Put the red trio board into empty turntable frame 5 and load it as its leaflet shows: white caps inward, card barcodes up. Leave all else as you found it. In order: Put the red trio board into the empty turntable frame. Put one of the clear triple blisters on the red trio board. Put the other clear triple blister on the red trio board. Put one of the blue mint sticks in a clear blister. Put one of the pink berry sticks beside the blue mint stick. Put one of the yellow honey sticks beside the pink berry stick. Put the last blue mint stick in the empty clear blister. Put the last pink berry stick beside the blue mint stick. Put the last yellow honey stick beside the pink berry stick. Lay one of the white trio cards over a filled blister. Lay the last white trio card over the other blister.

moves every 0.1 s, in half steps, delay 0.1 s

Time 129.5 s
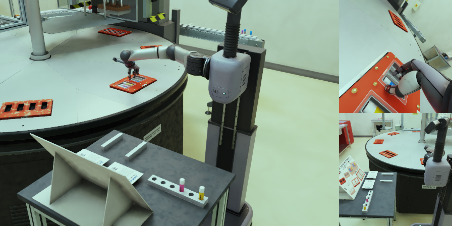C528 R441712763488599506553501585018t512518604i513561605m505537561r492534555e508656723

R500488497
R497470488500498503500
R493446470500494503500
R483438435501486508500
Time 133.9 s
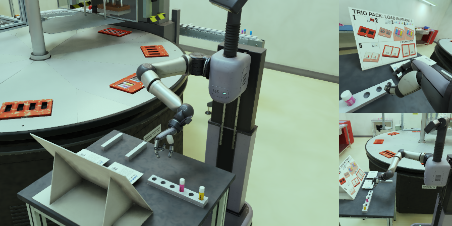C528 R504699530510577437401499483018t512518604i513561605m505537562r492534555e479649618

R551498461500486500500
R534500475500490500500
hold
hold
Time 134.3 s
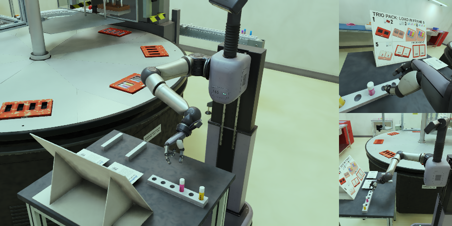C528 R512699523516577438403500476018t512518604i513561605m505537562r492534555e482650613

hold
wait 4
R502498504
R504498505
hold
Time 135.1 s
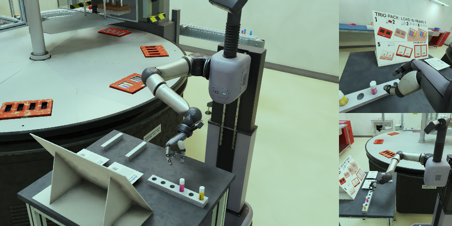C528 R513699523516577438403500475018t512518604i513561605m505537562r492534555e482650613

hold
hold
R509508484
R517520468502500501500
R529538444504500501500
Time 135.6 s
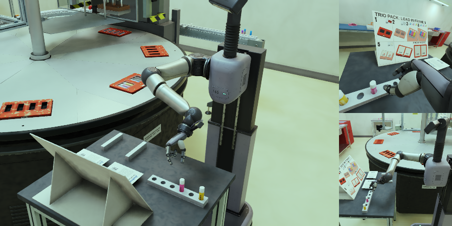C528 R513700523516577438403500475018t512518604i513561605m505537562r492534555e484650612

R535550429506500502500
R532556437
R522552457
R511536478
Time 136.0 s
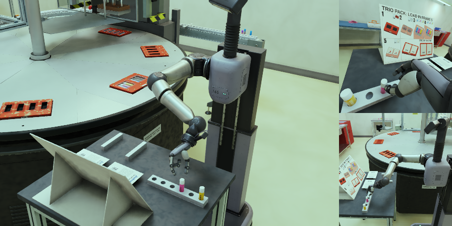C528 R518708513516579440403500475018t512518604i513561605m505537562r492534555e492655604

R506518492500500500500
hold
hold
hold
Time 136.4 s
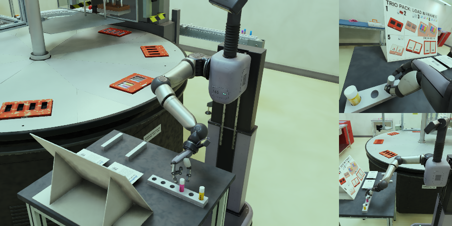C528 R519711511516579440403500475018t512518604i513561605m505537562r492534555e494656603

hold
R500498503t500504500i500496500
Rt500511500i500489500
Rt500504500i500495499
Ri500497500
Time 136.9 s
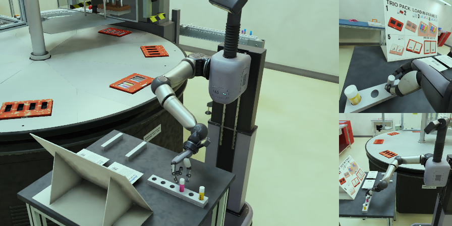C528 R519711511516579440403500475009t512524604i513554606m505537562r492534555e494656603

Rt501500500i500498500
Rt501505499i501493499m500500499r500500499
Rt501510498i502489497m500500497r500500498
Rt501511497i502489496r500500497
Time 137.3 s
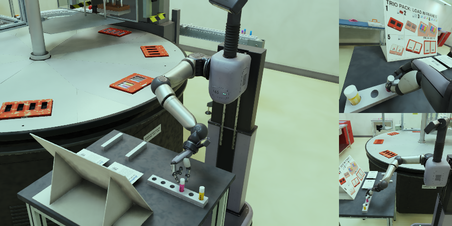C528 R518711511516579440403500475007t513525604i513552605m506537562r492534555e494656603

Rm500500497
Rt501511497i501490497m500500497r500500498
Rr500500498
Rm500500497r500500498
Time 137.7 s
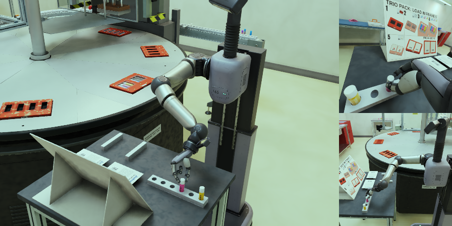C528 R518711511516579440403500475006t513525604i513551605m506537558r492534552e494656603

hold
Rm500500498r500500498
R502496501m500500498r500501498
R502478501
R502452501t500509497i501491497m500501498r500501498e491482506
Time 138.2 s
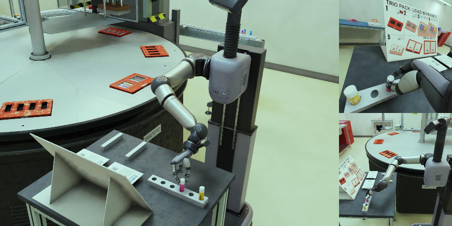C528 R518711511516579440403500475006t513525604i513551605m506537554r492534549e494656603

R500412503e484460508
R496386509500502500500r500501499e478450516
R467390538503510500500t501509498r500501499
R435414571504522498500i501492497
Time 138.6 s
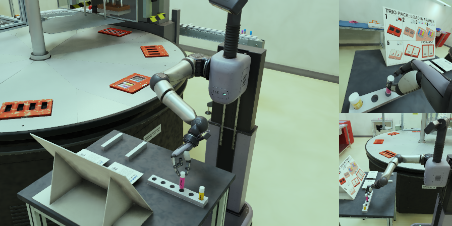C528 R518698512515579440403500476006t513525604i513551605m506538553r492535547e491649605

R403448600507532498500
R384472618508538496500t501509498i501492498
R377488628509542494500e426490597
R375496631509544494500
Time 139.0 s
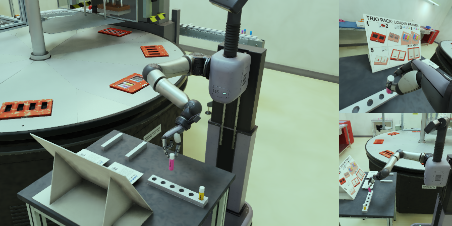C528 R503690526507580441400502491006t513526604i513551605m506538553r492536547e479644617

R374498633509544494500
R372498632508544496500
R372498632508544496500
R372500632508544496500e463504617
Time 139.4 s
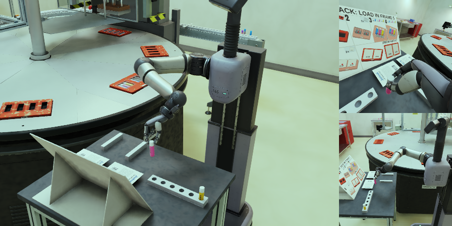C528 R482689547496583444401505515006t513526604i513552606m506538553r492536547e470643635

R375500631509544494500e471510616
R373498630509544494500
R374496628509544494500
R373496630511544496500
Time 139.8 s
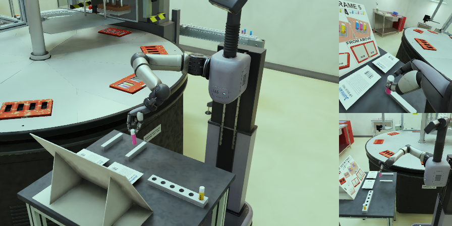C528 R462690567486585450408507538006t513526604i513552606m506538553r492536547e466644653

R375498631510544497500
R378498634508544496500
R383498637508544496500
R388498641509546494500
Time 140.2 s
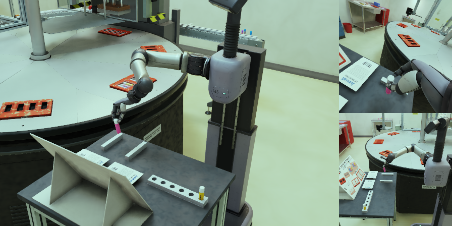C528 R441689588477588458419507559006t513526604i513552606m506538553r492536547e466646669

R394498646509546494500
R401500650508546493500
R411500656508546493500
R419500662508548493500
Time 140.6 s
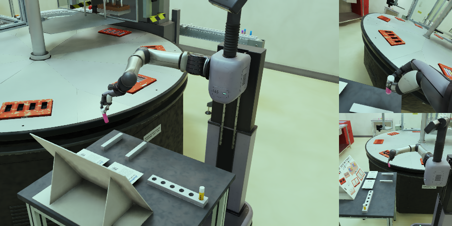C528 R424689611471590468436507577006t513526604i513552606m506538553r492536547e469648682

R431500666508548493500
R442500671508548493500
R454502675508548493500
R467502678508548493500
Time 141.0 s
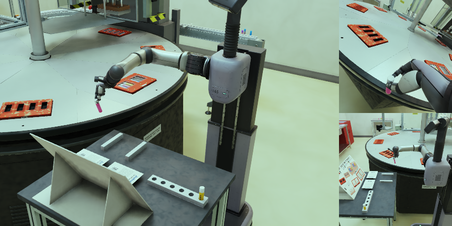C528 R412690638469593480458506591006t513526604i513552606m506538553r492536547e474651692

R479502679506546492500e541516565
R492504681505544494500e543516562
R505504681505544494500e549512564
R517504682505544494500
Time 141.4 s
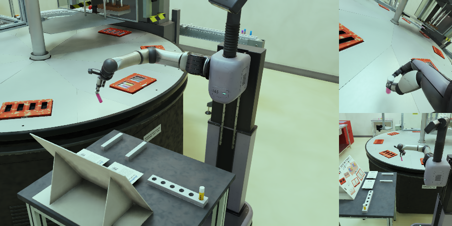C528 R409691667469594490482505598006t513526604i513552606m506538553r492536547e481654703

R529504679503542492500
R537504677503540492500
R550504674502538491500
R558504673502538491500
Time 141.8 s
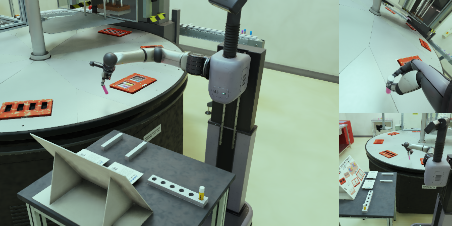C528 R412692695471596498505503600006t513526604i513552606m506538553r492536547e490656712

R566504669500536493500
R573506667500534493500
R581506662502534494500e578490546
R588506660502532494500e576480542
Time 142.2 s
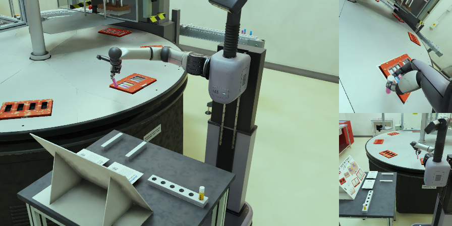C528 R423693723476597503524503597006t513526604i513552606m506538553r492536547e502657720

R591504655500530493500e575480536
R592504648500528493500e569488529
R585504633499526494500e559494521
R579504619501524496500
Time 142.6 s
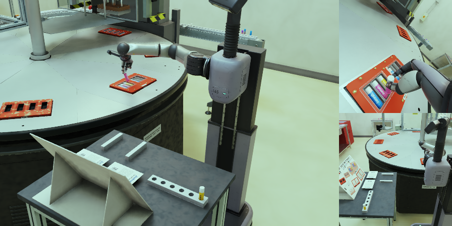C528 R437694747480598507540502592006t513526604i513552606m506538553r492536547e513655725

R566504599501520496500
R555502581501516496500
R540500560500512497500
R530500540
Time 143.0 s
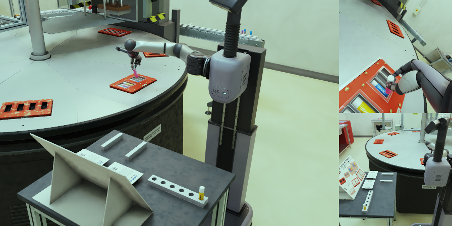C528 R447695764483598508550501587006t513526604i513552606m506538553r492536547e518654727

R518500523
hold
hold
hold
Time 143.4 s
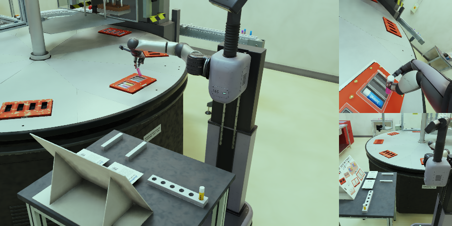C528 R450695768484598508551501586006t513526604i513552606m506538553r492536547e519654727

hold
hold
hold
R500496493
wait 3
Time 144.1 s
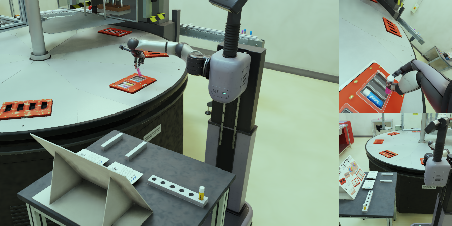C528 R450695768484598508552501586006t513526604i513552606m506538553r492536547e519654727

hold
R498514496499502494500
R495532496497502490500
R494550498497502490500
R493558500
